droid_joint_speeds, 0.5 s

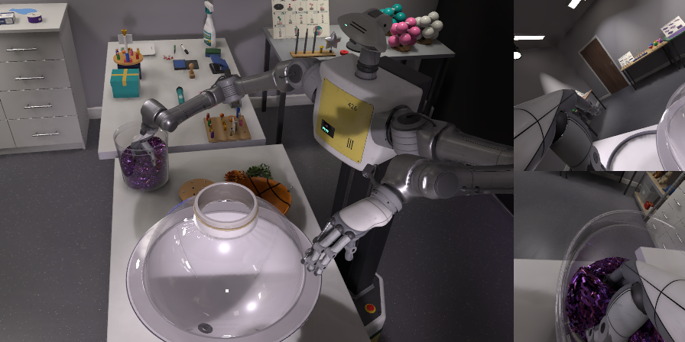R joints 15 60 -17 95 48 -81 78, 571 -554 90, -10 37 -92, 51 -78 -37, 34, tips 14 22 134, 25 73 136, 6 71 135, -11 71 132. L joints 80 108 -66 109 -97 43 -148, 596 434 507, 38 0 -93, -93 0 -38, 104, tips 9 10 133, 25 -112 135, 6 -113 135, -11 -113 131. Torso joints 762. Base. Camera 1102 822 1204, -49 -62 -62, -81 59 5

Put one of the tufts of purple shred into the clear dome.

[-0.01, 0.00, 0.00, 0.02, -0.01, 0.00, 0.01, 1.00, 0.003, 0.038, -0.011, -0.002, -0.027, -0.008, 0.000, -0.018, -0.005, 0.000, -0.019, 0.000, 0.00, 0.00, 0.00, 0.00, 0.00, 0.00, 0.00, 0.00, 0.000, 0.000, 0.000, 0.000, 0.000, 0.000, 0.000, 0.000, 0.000, 0.000, 0.000, 0.000, 0.000, 0.000, 0.000, 0.000]
